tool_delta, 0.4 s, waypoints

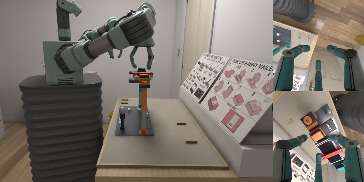R 39 117 935, 0 100 0, -48 0 88, 70, tips 0 -43 147, 37 21 147, -37 22 146. L -169 118 1486, 0 100 0, -76 0 65, 53, tips 0 35 146, 29 -18 146, -29 -17 146. Base. Camera 455, 0 25 97, 100 -1 0

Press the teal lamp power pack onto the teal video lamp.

R551396494500501500499t500500500i500500500m499500499 L501499500500500500501t500499500i500500500m500500500 B500500500
